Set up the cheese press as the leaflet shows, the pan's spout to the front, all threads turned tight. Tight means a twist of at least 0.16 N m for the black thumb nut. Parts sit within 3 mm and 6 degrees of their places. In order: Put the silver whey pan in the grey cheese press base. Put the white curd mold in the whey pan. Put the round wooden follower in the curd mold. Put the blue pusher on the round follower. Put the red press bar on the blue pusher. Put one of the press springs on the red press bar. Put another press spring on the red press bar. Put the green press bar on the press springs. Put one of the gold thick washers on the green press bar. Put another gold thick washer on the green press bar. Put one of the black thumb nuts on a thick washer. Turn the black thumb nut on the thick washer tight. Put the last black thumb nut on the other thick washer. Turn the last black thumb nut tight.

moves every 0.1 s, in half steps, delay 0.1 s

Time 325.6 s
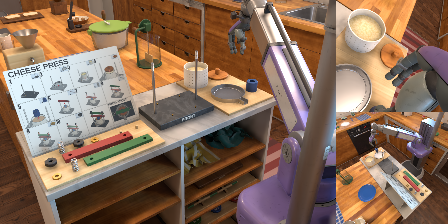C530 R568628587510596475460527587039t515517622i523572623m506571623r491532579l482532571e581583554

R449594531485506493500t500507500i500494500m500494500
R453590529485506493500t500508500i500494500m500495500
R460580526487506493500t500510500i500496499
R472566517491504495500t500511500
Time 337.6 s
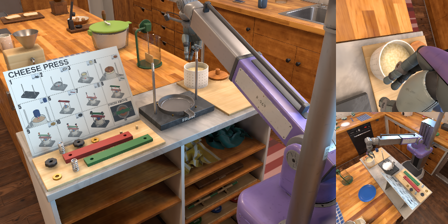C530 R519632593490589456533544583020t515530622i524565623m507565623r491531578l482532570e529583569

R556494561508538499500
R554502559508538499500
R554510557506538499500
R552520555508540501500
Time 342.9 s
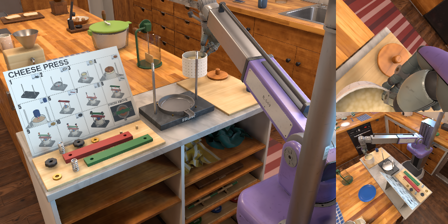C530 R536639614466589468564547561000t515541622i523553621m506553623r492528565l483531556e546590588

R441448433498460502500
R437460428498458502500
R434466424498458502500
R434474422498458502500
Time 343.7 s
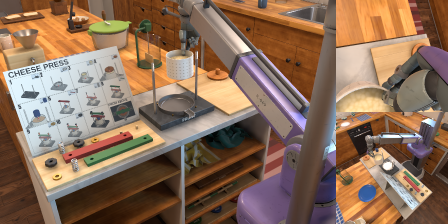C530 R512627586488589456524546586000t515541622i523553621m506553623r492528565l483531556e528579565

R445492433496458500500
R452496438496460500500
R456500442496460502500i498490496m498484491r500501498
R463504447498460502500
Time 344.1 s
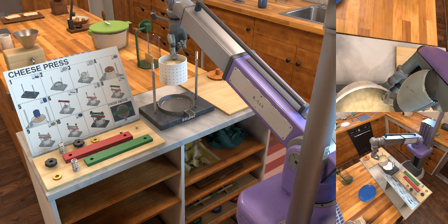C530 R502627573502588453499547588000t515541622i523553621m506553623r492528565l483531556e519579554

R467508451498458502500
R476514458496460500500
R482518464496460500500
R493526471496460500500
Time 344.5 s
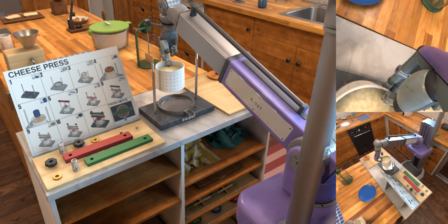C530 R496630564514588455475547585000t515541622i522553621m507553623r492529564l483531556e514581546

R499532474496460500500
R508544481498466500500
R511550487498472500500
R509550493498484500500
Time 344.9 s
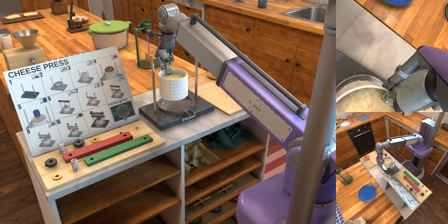C530 R496638560525588460455547576000t515541622i522553621m508553623r492529564l483531556e513587542

R506544499
R504524500
R502506500t503530483m497483490
hold
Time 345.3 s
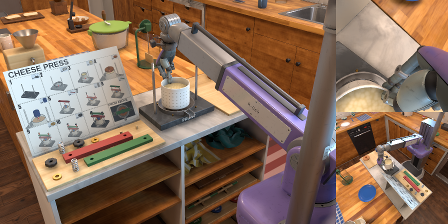C530 R496646560526588461451547573000t515541622i522553621m508553623r492529564l483531556e515596541

R502494500
hold
R502494500496500498500
R502496500
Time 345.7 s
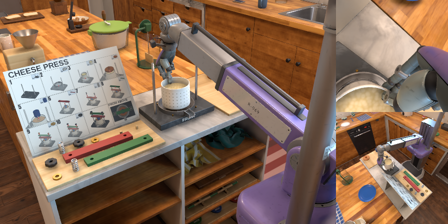C530 R496646560526588461451547574000t515541622i522553621m506553623r492529564l483531556e515596541

R502498504
R504500504498500502500
R504502504
R504506502
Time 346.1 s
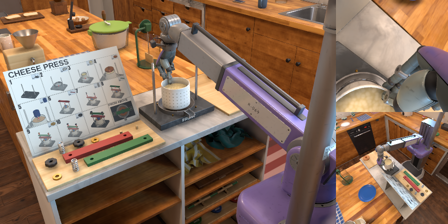C530 R496647560525588460451547573000t515541622i522553621m506553623r492529564l483531556e515596542

R502506500
R502506500t503530484i499491497m498484491
R500504500
R500502502
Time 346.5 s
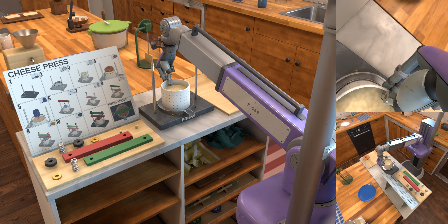C530 R496649560525588460450547573000t515541622i523553621m507553623r492529564l483531556e515598542

Ri498492497m498483490
hold
hold
Rm500485492
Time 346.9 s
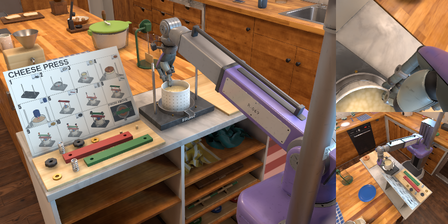C530 R496649561525588460450547573000t514541622i523553621m505553623r492529564l483531556e515599543

hold
R504498500500500500500t501516493i500495498m501493496
Rt501500500i501500500m501500500r500500499
Rt500499500i500501500m500501500r500499500
Rm499501500r499500500
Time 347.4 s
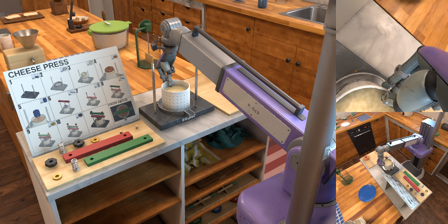C530 R496649561525589461450546573000t515539623i524553621m505553622r492529564l483531556e515599542

Rt499501499i499501500m500502500r500501500
Rt499500499i500502500m500502500r500501500l500500501
Rt500496499i500506501m500505500r500500501
R502498500t500492499i500510502m501509500r499500507l500499505
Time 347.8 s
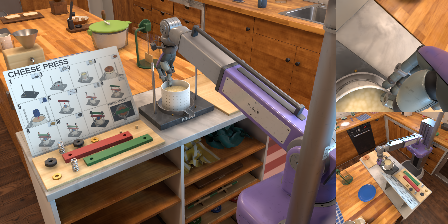C530 R496649561525588460450547573003t514537623i523555621m505555622r492529565l483531557e515599543

Ri500508502l500499508
Rt500496500l500500506
Ri501501500r500501503l500500506
Rt501501500m501501500r500501503l500502507
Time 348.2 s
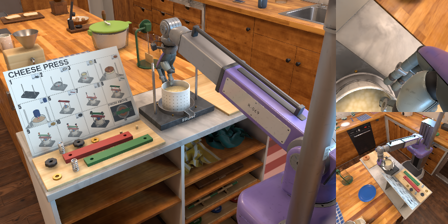C530 R496649561525588460450547573019t514530622i523564623m506563622r492529572l482531563e515599543

R502486498r500501503
R502462498r500501503
R504444502t500496500i500504500m500504500r500501503
R509438507502502502500t500493500i500507500m500507500l500501502
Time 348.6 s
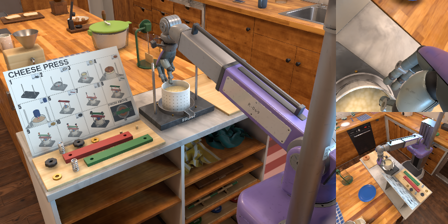C530 R496645560525588460450547573018t515531622i524564623m506564623r492531577l482532569e515597543

R524444524506506503500t500492500i500508500m500508500
R547452546513510505500
R567466568517514506500t500497500
R578480581519516508500
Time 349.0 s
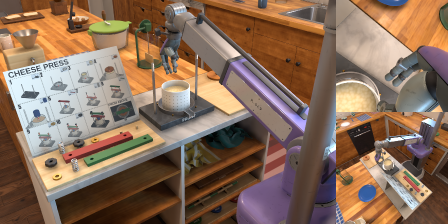C530 R502636567522591464453542578034t515523622i524572623m507573623r492532578l482533570e519588545

R585492588519516508500
R585500588519514506500
R585506590519514506500
R583512588517512506500
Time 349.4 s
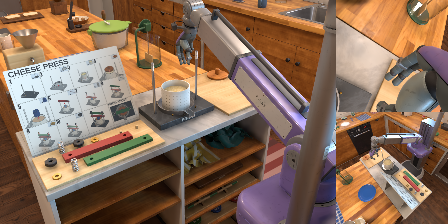C530 R517634584514595474459530586036t515522622i524573623m507573623r492532578l482533570e534587553

R583518588517512506500
R583522586517512504500
R583526586517514504500
R581528585517514506500
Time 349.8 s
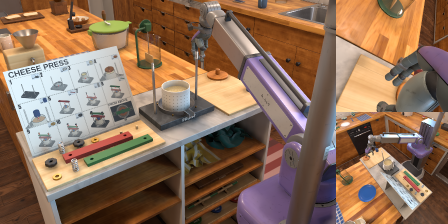C530 R533638601508598482466519592036t515522622i524573623m507573623r492532578l482533570e548591562

R579532585517512506500
R576540583517512506500
R572546577517512504500
R567552570517512504500
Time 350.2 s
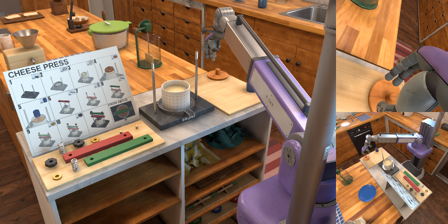C530 R547645618502600492473508596036t515522622i524573623m507573623r492532578l482533570e561598572

R551552551514510503500
R529550529508506503500
R511536509
R502518502
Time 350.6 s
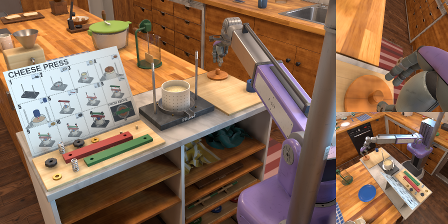C530 R556655627500600499479501598036t515522622i524573623m507573623r492532578l482533570e570608577

hold
hold
hold
R502512498
R502526498
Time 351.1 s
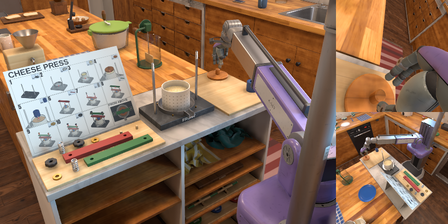C530 R556656628500600499479501598036t515522622i524573623m507573623r492532578l482533570e570611577

R502536498
R502532498
R502526498
R502518498
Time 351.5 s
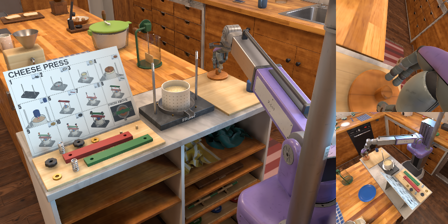C530 R556662628500600499479501598036t515522622i524573623m507573623r492532578l482533570e570616577

R500510498
hold
hold
Rt500502500m500499500
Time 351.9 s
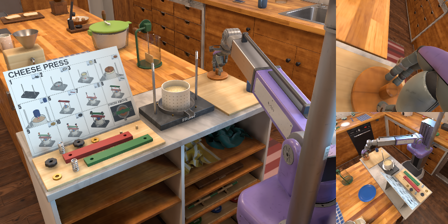C530 R556665627500600499479501598036t515522622i524573623m507573623r492532578l482533570e570618577

Rt500505500i500496500m500496500
Rt500505500
Rt500505500i500496500m500496500
Rt500504500i500496500m500496500
Rt500504500i500496500m500496500
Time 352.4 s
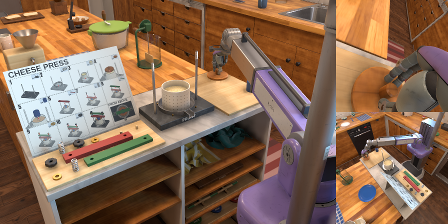C530 R556665627500600499479501598026t515528622i524568623m506568623r492532578l482533570e570618577

Rt500504500i500496500m500496500
Rt500504500i500496500m500496500
Rt500504500i500496500m500496500
Rt500499500i500496499m500498500
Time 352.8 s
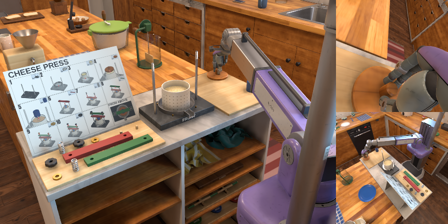C530 R556665627500600499479501598018t515531622i524564623m506564623r492532578l482533570e570618577

Rt500503499i499499500
Rt501509497i499498500m500497499r500499497l501499498
Rt501514495i499496499m500495498r500499496l501499496
Rt501512496r500499496l502499496
Rt501512496i499494498m499494497r500499496l502500496
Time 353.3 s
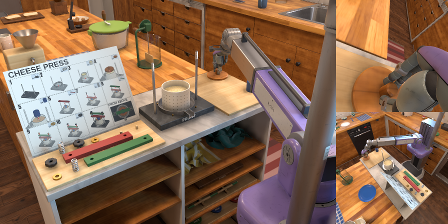C530 R556665627500600499479501598016t515533622i524563623m507563623r492531576l482532569e570618577

Ri499494499r500499496l502500496
Rm499493498r500499496l501499496
Rt501512496i499494499r500499496l501499496
Rr500499496l500499496
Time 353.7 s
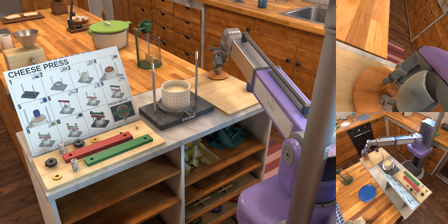C530 R556665627500600499479501598015t515533622i524562623m506563622r492530572l484531563e570618577

Rr500499496
R502486498t501513496r500499496l500500497
R502464498r500499496
R497440492502498500500
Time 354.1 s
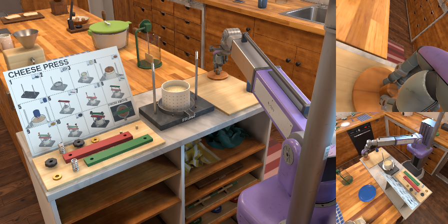C530 R556665627500600499479501598014t515533622i524562623m506562623r492529568l483530559e570618577

R488422479502494500500r500500497
R472416461500492500500m500493497
R456420440500488500500
R443430427500488500500r500501498
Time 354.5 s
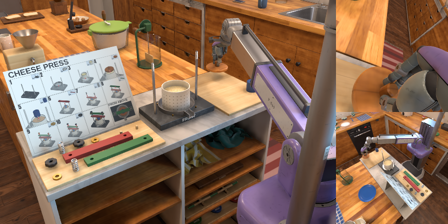C530 R553652624500600500476500597014t515533622i524562623m506563623r492528565l483531557e569607574

R436438420500488500500
R432448418498488500500
R428454419498488500500
R426460419500490500500
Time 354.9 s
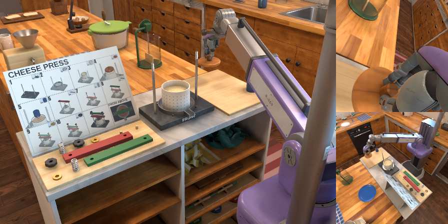C530 R541640610500600500468500595014t515533622i524562623m506562623r493529565l483531557e560597561

R422464417500490500500
R421468413500490502500
R423474413498490502500
R427476411498492500500
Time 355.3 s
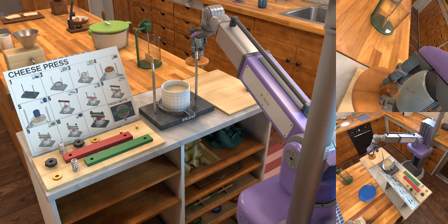C530 R526633594501600501462500592014t515533622i524562623m506562623r493529565l483531557e549592548

R431480408498492500500t500514495r499500498
R436486404498492500500
R442490397500492502500
R453496392500492502500
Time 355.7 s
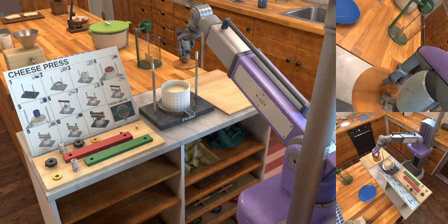C530 R512629576501600500457500590014t515533622i524562623m506563623r492529564l483531557e539589533

R467504389498492500500
R480512397498494500500
R492520414
R498526442498498500500
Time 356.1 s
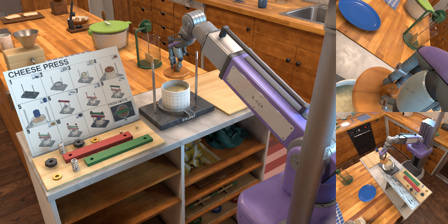C530 R504630556501600500453500588014t514533622i524562623m506563623r492529564l483531557e534590515

R501530470498498500500
R501524490
hold
R504502500
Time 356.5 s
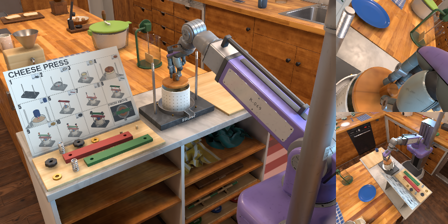C530 R503636548501600500452500588014t514533622i524562623m506563623r492529564l483531557e535595508

hold
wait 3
R502498502
hold
hold
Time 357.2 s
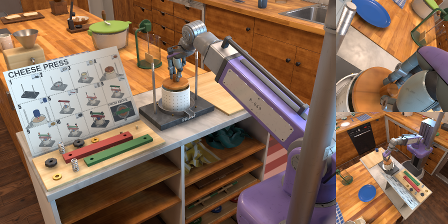C530 R504636548500600500452500588014t514533622i524562623m506563623r492529564l483531557e535596508

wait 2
R504502498
R504506496
R504508498
R502510498
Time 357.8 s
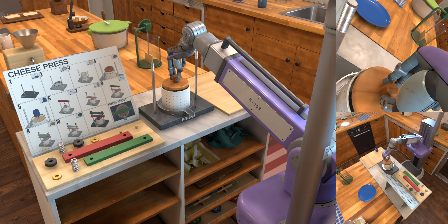C530 R504637547500600500452500588014t514533622i524562623m506563623r492529564l483531557e535596507

R502510500
R502510500t502513496
R502510500
R502510500
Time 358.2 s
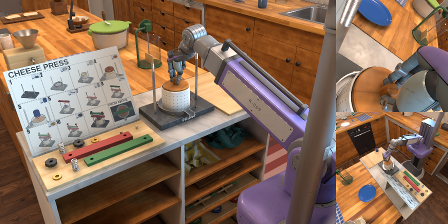C530 R504639548500600500452500588014t515533622i524562623m506563623r492529564l483531557e535598507

R502510500
R502510500
R502510500
R502510500
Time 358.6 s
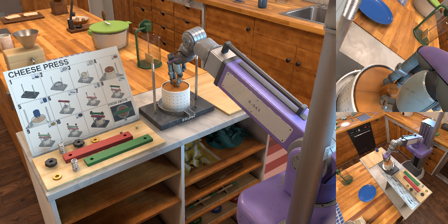C530 R504642547500600500452500588014t515533622i524562623m506563623r492529564l483531557e535600507

R504510500
R504508500
R502504500
hold
